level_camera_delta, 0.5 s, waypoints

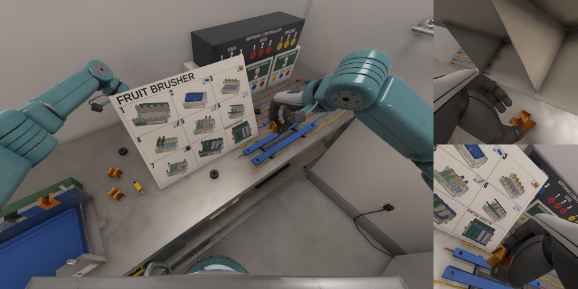R 171 337 334, 0 100 0, -30 0 95, 16, tips 15 30 124, 21 61 125, 4 61 126. L -250 454 461, 0 100 0, -99 0 -12, 36, tips 15 -22 125, 21 -72 125, 4 -72 125. Base. Head 0 52. Camera 1359, 0 78 62, 100 0 0

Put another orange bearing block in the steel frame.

R500501500500500500485t501518494i499488496m500493497 L500524502t500500500i500500500m500500500 B500500500
